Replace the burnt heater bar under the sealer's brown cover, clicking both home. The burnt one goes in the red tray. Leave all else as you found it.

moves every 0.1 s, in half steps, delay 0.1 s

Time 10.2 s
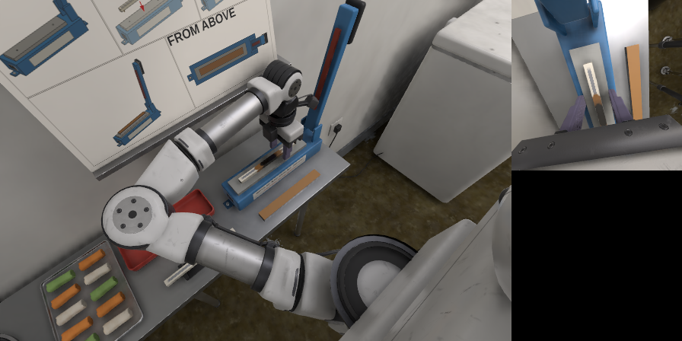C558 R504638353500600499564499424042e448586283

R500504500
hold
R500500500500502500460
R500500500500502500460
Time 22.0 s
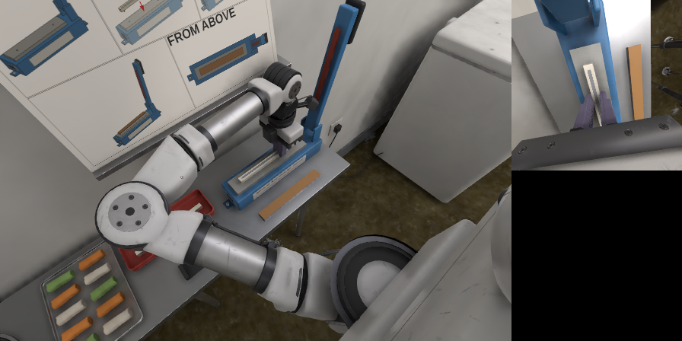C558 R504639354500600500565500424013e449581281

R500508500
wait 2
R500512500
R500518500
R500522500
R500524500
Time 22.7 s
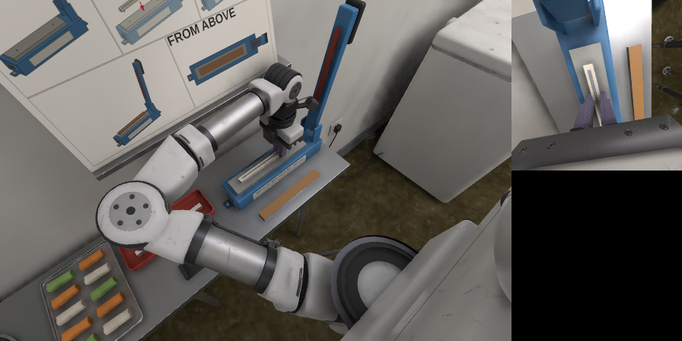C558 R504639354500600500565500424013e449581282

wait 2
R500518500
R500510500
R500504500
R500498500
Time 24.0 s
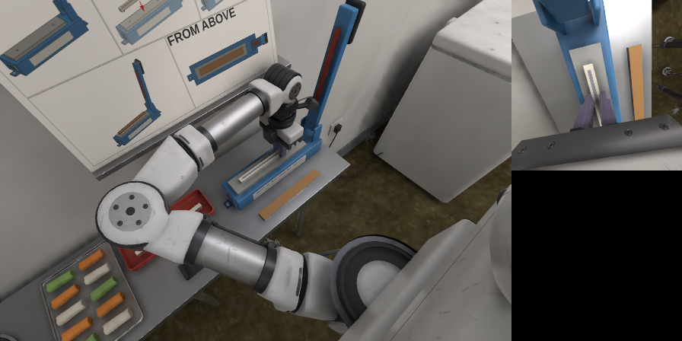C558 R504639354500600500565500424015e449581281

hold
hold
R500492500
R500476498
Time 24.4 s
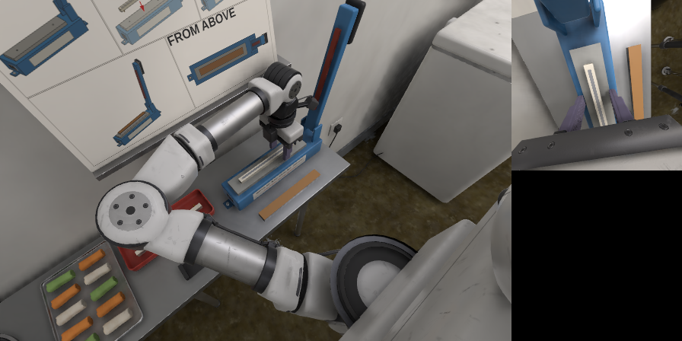C558 R504639354500600500565500424044e449581281

R509466487
R526466470
R542480449
R555498434
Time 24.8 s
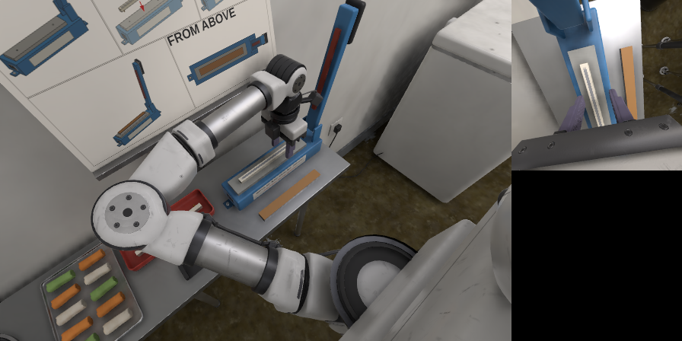C558 R507632351500600500565500424044e450577280

R553522434
R544548447
R528564466
R515564485
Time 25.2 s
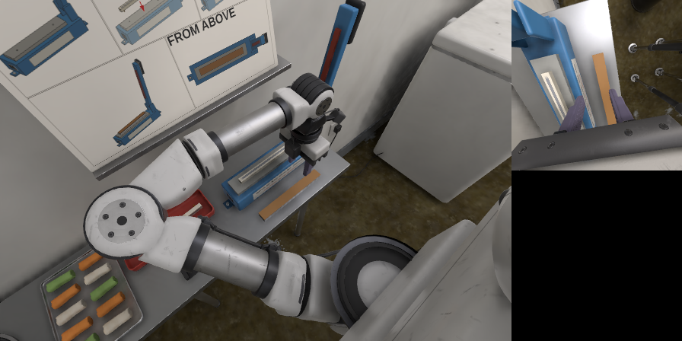C558 R518637338500600500565500424044e450576278

R506552494
R502538498500502500500
R500524500
hold
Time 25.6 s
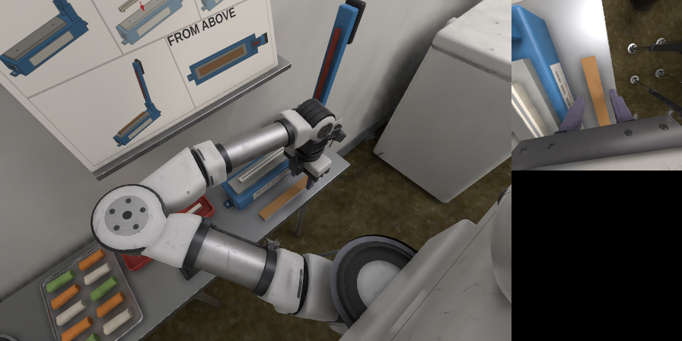C558 R519648336500600500564500423044e449580280

hold
hold
R500516500
R500532500
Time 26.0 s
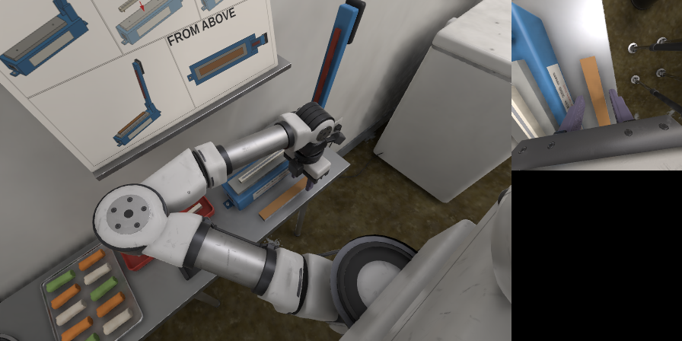C558 R519649336500600500564500423044e449581280

R502532502
R502524500
R500512500
hold
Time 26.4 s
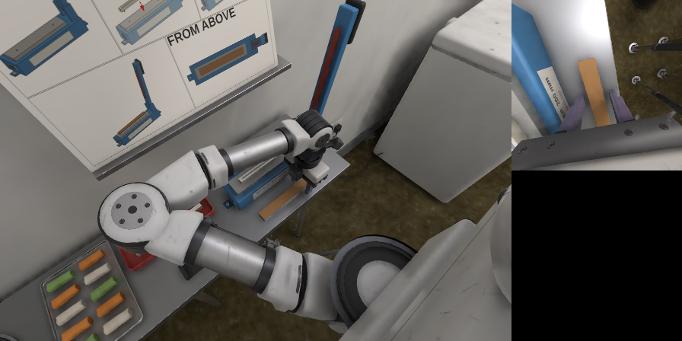C558 R519655336500600500564500423044e448583282

hold
R500500500500500500460
R500500500500500500460
R500500500500500500460
hold
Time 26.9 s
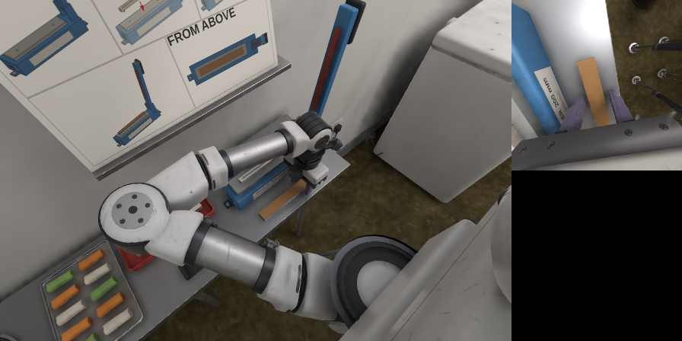C558 R519656336500600500564500423036e448583281

R500500500500500500472
hold
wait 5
R500486500
R500470500
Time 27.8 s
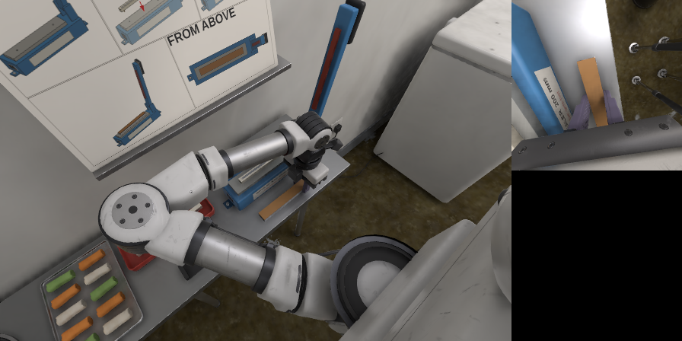C558 R519656336500600500564500423025e448583281

R498454502
R496444504
R489432513
R480426522
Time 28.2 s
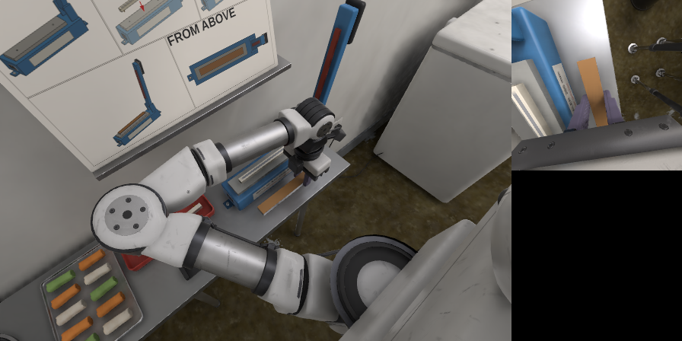C558 R519645337500600500564500423025e449579279

R469432536
R457448549
R452470556
R456490553
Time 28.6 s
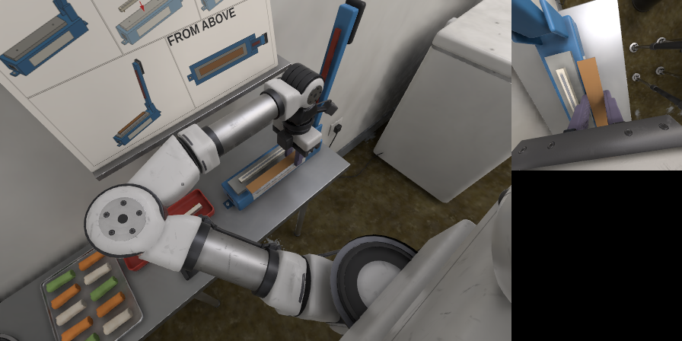C558 R511632345500600500564500423025e450576278

R465506543
R474516530
R485518517
R494516506
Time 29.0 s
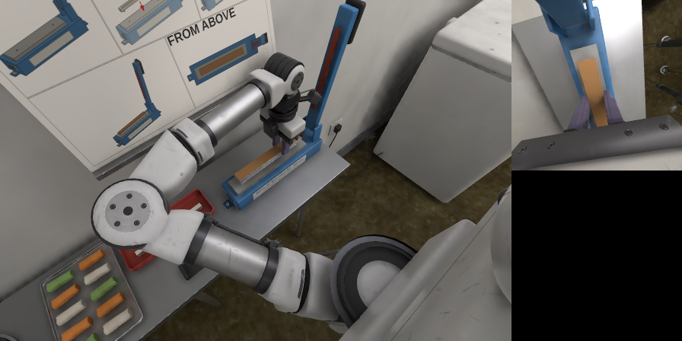C558 R504634353500600500564500423025e450577280

hold
hold
hold
R502502500
R502504500
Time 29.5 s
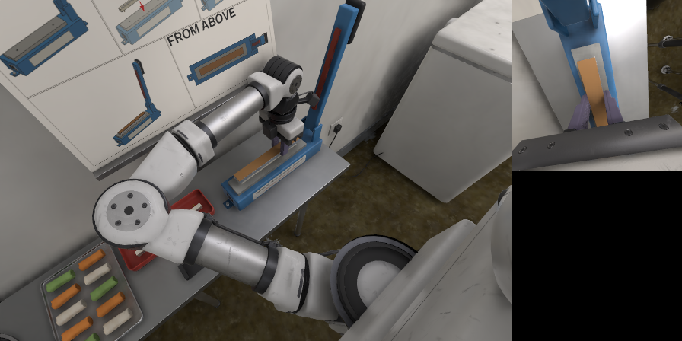C558 R504635354500600500564500423025e450578281

R500508500
R500510500
R500512500
R500514500
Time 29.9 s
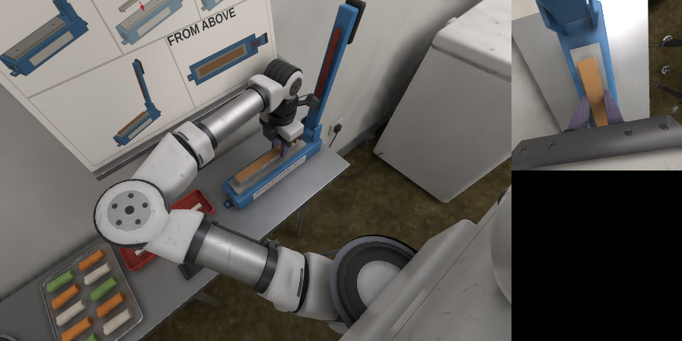C558 R504637353500600500564500423025e450579281

R500514500
R500512500
hold
hold
R500512500
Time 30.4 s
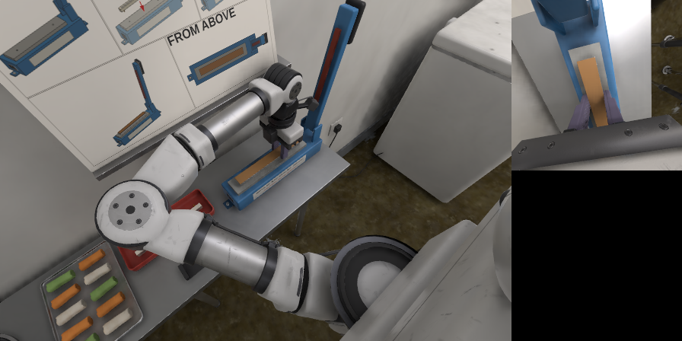C558 R504639354500600500564500423025e449580281

R500518500
R500522500
R502524500
hold
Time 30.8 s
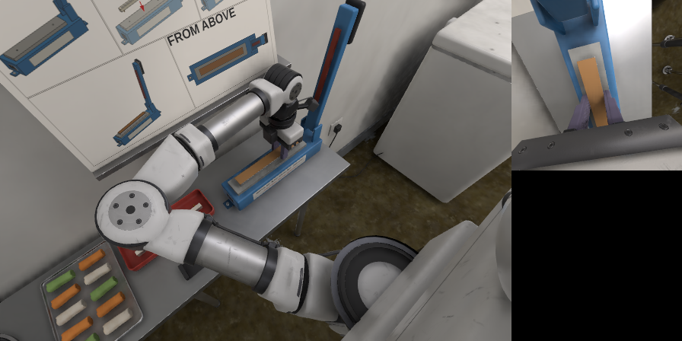C558 R504639354499600500564501423025e449580282

hold
R500518500
R500510500
R502504500
R502498500
R502496500
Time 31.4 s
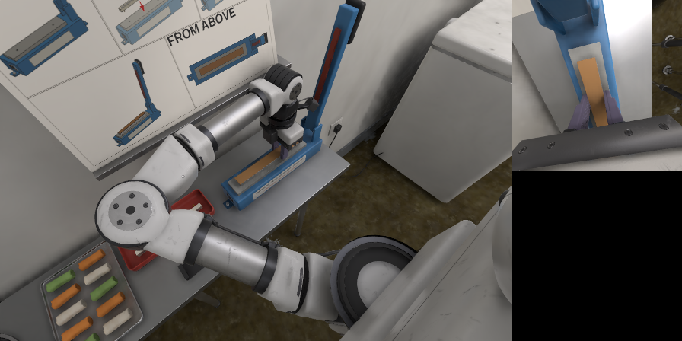C558 R504639354499600500564501423025e449580281

hold
hold
R502496500500500498525
hold
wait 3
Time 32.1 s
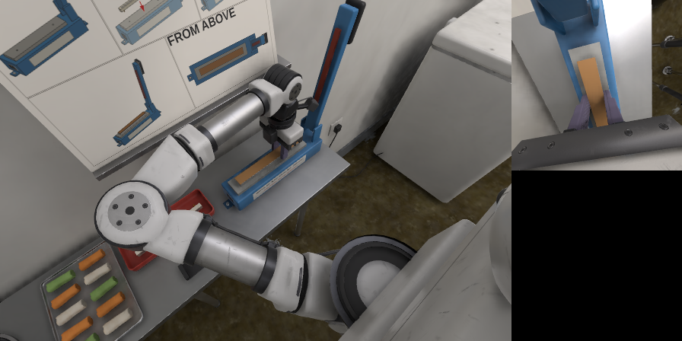C558 R504639354500600500564501423025e449580281

hold
hold
hold
R498492500
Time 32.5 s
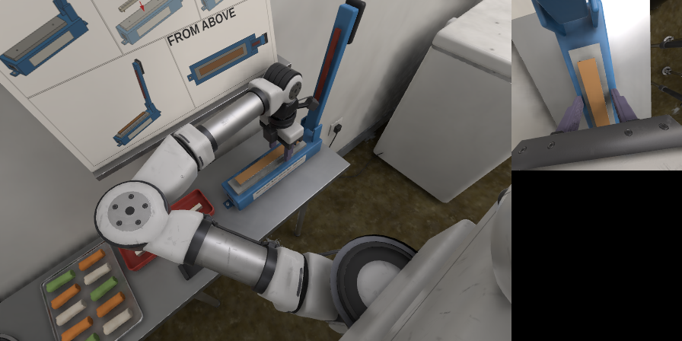C558 R505639354500600500564500423050e449580281

R498476500
R504460496
R513450485
R526450468
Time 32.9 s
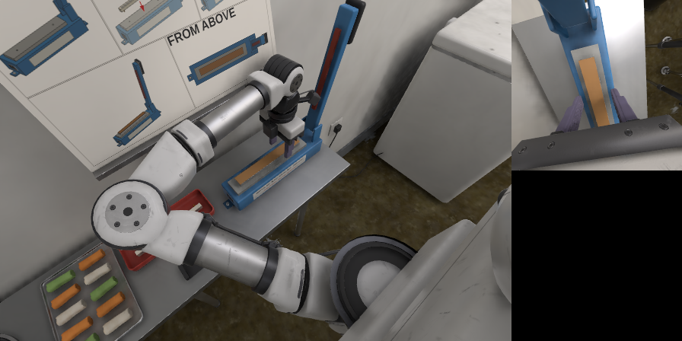C558 R505633353500600500564500423050e450578280

R540454449
R552460436e503484484
R557466432498500502500e496508500
R554474436e496510506
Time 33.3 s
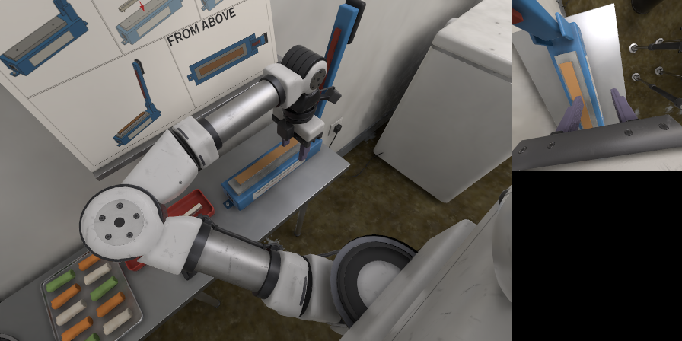C558 R514623342500600501564500423050e451573277

R546478447
R537482455
R528486466
R519492479
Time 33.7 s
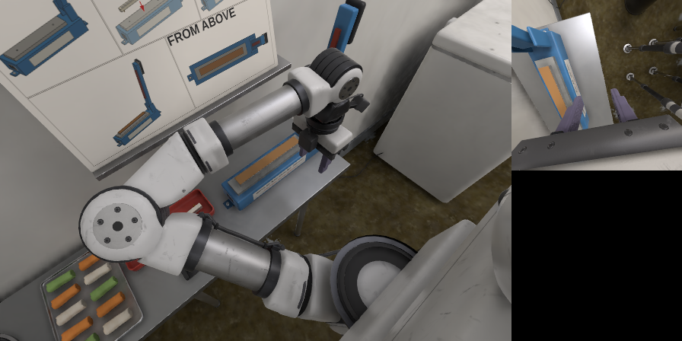C558 R524618330499600500564500423050e451572277

hold
R502500498
hold
hold
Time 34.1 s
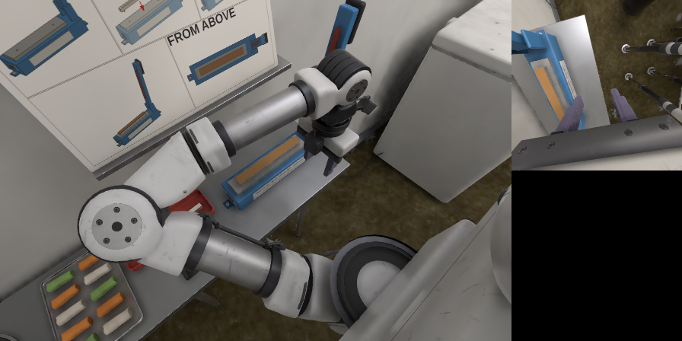C558 R525618329500600500564500423050e452571277

hold
R500500500
hold
hold
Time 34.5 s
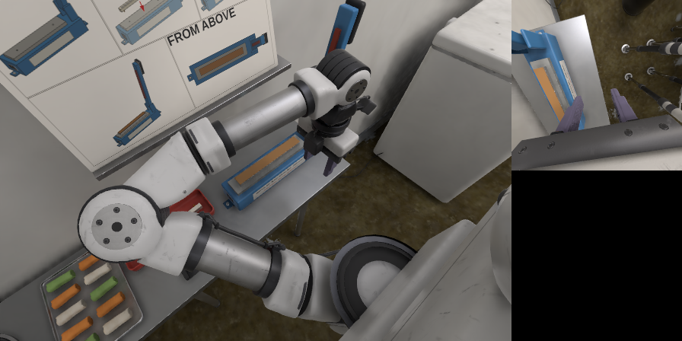C558 R525618329500600500564500423050e452571277

hold
hold
hold
hold
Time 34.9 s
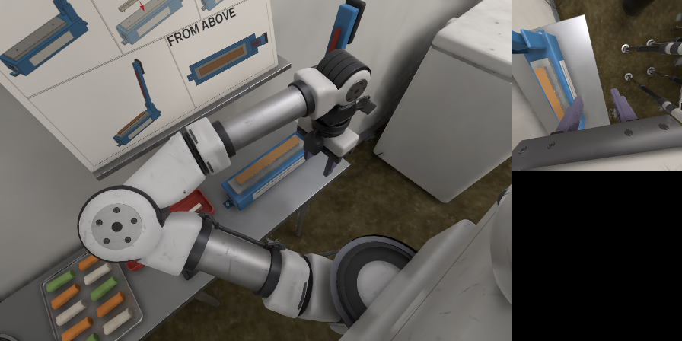C558 R525618329500600500564500423050e452571277

done
